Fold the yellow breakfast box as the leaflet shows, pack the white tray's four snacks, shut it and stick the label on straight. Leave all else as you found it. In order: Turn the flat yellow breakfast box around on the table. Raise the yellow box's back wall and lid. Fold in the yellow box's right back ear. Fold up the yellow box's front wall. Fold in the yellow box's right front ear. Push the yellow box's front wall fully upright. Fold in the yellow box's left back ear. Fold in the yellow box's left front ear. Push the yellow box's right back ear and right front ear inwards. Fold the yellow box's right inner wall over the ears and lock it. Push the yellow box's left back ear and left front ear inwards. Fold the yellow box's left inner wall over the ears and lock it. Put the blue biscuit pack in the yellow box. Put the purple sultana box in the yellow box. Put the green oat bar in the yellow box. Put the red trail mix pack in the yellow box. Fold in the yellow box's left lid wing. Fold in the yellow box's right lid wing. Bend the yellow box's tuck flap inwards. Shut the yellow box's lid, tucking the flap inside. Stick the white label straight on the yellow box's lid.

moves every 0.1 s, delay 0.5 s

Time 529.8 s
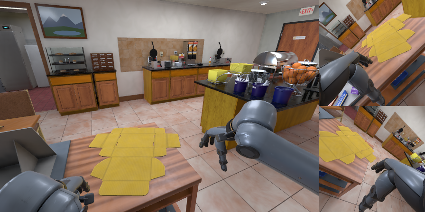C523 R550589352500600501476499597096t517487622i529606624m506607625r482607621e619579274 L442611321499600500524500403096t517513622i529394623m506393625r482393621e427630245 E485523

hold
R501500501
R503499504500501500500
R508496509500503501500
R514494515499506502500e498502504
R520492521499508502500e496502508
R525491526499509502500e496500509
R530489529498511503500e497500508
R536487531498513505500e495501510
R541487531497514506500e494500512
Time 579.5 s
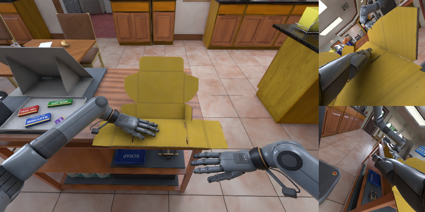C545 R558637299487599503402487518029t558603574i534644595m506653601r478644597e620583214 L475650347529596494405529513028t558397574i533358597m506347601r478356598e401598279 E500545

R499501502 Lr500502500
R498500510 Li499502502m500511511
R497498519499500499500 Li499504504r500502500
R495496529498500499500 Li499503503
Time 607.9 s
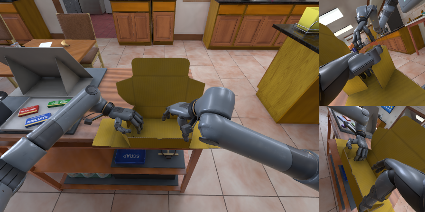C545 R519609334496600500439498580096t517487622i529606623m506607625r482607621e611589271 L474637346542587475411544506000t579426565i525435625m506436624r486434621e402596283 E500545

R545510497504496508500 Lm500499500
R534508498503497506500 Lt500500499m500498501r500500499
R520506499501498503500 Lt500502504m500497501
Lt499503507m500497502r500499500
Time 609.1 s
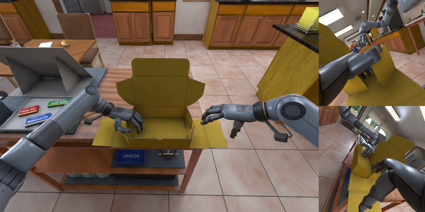C545 R558612333477597511413474542096t517487622i529606623m506607625r482607621e624580238 L474637346542587475411545506000t579425563i525435625m506432626r486434621e402596283 E500545

Rt542532500i502517492m500510498r500505498 Lt499502503
Rt560563484i503527484m500525493r499512495 Lt499502504
Rt548586464i504531477m500535485r497527485 Lt499502505
Rt505589452m500530484r497530481
Rt481561464m500519487r498519487
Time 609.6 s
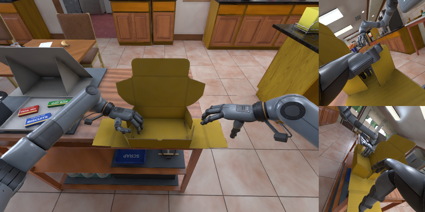C545 R558612333477597511413474542096t517487622i529605624m506607625r482607621e624580239 L474637346542587475411544506000t580424562i525435625m506434625r486435621e402596283 E500545

Rm500511490r499510491 Lt499501502
Ri501504495m500507493r499505494 Lt499500501
R501501502t497502500 Lt500499500
R508505505499495498500t498502500 Lt500499499
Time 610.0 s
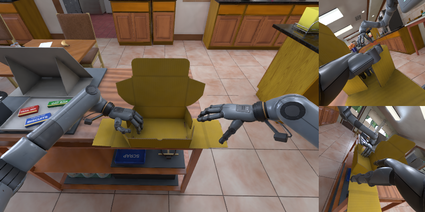C545 R558612333477597511413474542072t578541610i532629611m506630619r481620616e624580239 L474637346542587475411544506000t580425563i525435625m506434625r486435621e402596283 E500545

R517510510499489496500 Lt500499498
R527516518499482495500
R534522523498476493500t499501500 Lr500499501
R531531520498478493500 Lt500501502
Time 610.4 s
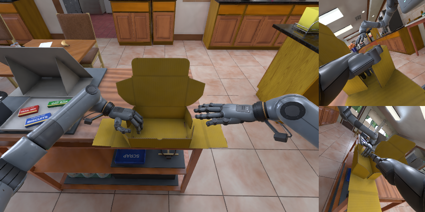C545 R558612333477597511413474542027t561601574i533638602m506651603r478641600e624580239 L473637346542587474411544506000t579426564i525435625m506434625r486435621e402596283 E500545

R522538514498485495500 Lt499502504m500500501r500498501
R507538506499492497500t497501500 Lt499503505r500497502
R493533502t495502500 Lt499503506
R479522501
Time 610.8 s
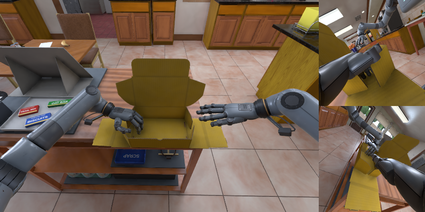C545 R565616337481598507406479529027t559603574i533639602m506653601r478644597e623581246 L474637346542587475411545506000t580424561i525435625m506435624r486435621e402596283 E500545

R468511502 Lt501499499m500500499r500502499
R463504502t501500500i500504496 Lt501498496
R461503502 Lt501497495
R459503503 Lt500498496r500502499
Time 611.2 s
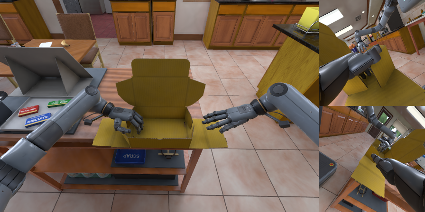C545 R574632342487599500401487505027t559603574i533639602m506653601r478644597e618587258 L474637346542587475411545506000t579425564i525435625m506435625r486433622e402596283 E500545

R457504505m500499501 Lt500499499r500502498
R455505505i500502497 Lt500501503m500499501r500503498
R456505505t499500500 Lt499503507m500499502
R464504500t501500500i500503495 Lt499504507r500502500
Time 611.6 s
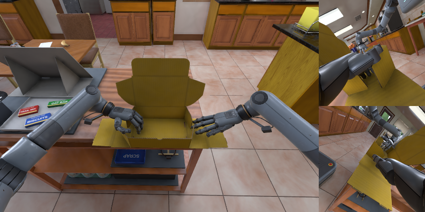C545 R560637342487599500401487505026t557604574i533640600m506653601r478644597e615591261 L474637346542587475411545506000t580424562i525435625m506435624r486433622e402596283 E500545

R476503495t501500500i500501499 Lt498504507m500499502r500499501
R488502494i500500499
R496502496i500500499 Lt500499499m500500499r500498501
R500501506i500501498 Lt501498496m500501498
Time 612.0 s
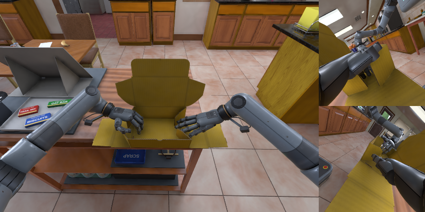C545 R542638344487599501401487505027t558603574i533641599m506653602r478644597e609596267 L474637346542587476411545506000t580423560i525435625m506435624r486435620e402596282 E500545

R500501518t501500500 Lt501497495
R500500523 Lt500498496
R501500521i500501499 Lt500500499m500501500
R503499511t501500500 Lt499501502r500502500
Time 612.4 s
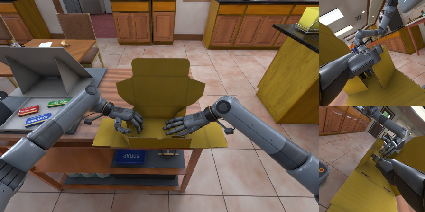C545 R533639342487599501401487505027t558603574i533641599m506653602r478644597e607597267 L474637346542587474411544506000t579426565i525435625m506434626r486435620e402596283 E500545

R505497500e505495499 Lt499503506m500503501r500503500
R509488492 Lt499503507m500504501r500504500
R514479488 Lt499504507m500505500r500505499
R516469490t499500500r500501500
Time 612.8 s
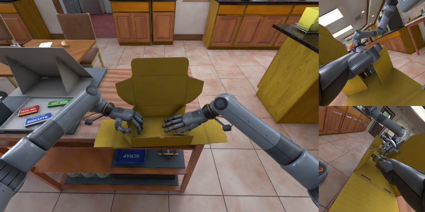C545 R533639348487599501401487505028t559603574i533642597m506653602r478644597e604597273 L474637346542587476411545506000t580423559i525435625m506433624r486433621e402596282 E500545

R517463494t498500500 Lt500500498m500500498r500498500
R520466492499502501500 Lt501498496r500496500
R525474487499506502500t498501500r500500499 Lt501497494m500497498r499494500
R532488477500511504500r500501498 Lt501498495m500498499r499493501
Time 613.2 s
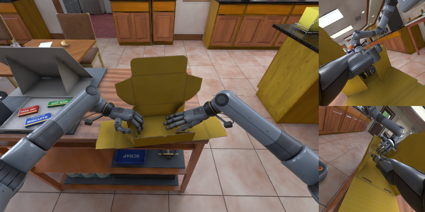C545 R535637348487599501401487505028t560603574i533643596m506653602r478644597e606595272 L474637346542587475411545506000t580425563i525435625m506434625r486434621e402596282 E500545

R538500468501515506500 Lt500499498
R540506463502517506500r500501498 Lt500502502m500501502r500497502
R539507463502518506500t499500500r500501498
R536509464501518507500r500502497
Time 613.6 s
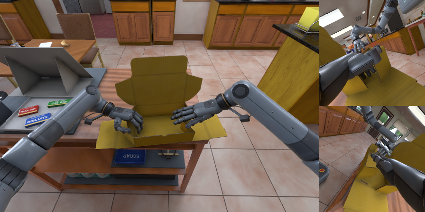C545 R543622344487599501401487507029t560602574i533643596m506653602r478645597e613589267 L474637346542587474411545506000t580425563i525435625m506435624r486435620e402596283 E500545

R534512465501517507500r500502497 Lt499503505r500506499
R528523467502516507500 Lt499503506m500499502
R521536469503515507500 Lt498503507
R514544471504514507500 Lt498503506m500499502
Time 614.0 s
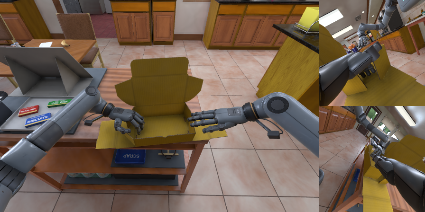C545 R557620331480598507406479526028t559603574i533643596m506653602r478643599e622585242 L474638346542587476411545506000t581423559i525435625m506434623r485429621e402596282 E500545

R511546472505514506500 Lt499502504
R508540476504511505500 Lt500500501
R506531483503508504500
R503518492502505503500
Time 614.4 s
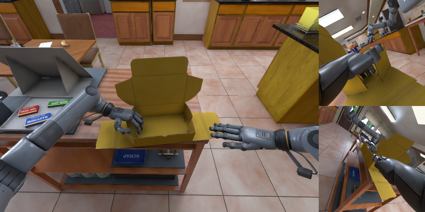C545 R571625316472595517418468548028t557603574i533643596m506653602r478642601e618585211 L474637346543587475411545506000t580426563i525435625m506435624r486433621e402596282 E500545

R501507498500502501500 Lt501498497m500500498
Lt501497495
Lt501497494m500499498
Lm500500499r500499500
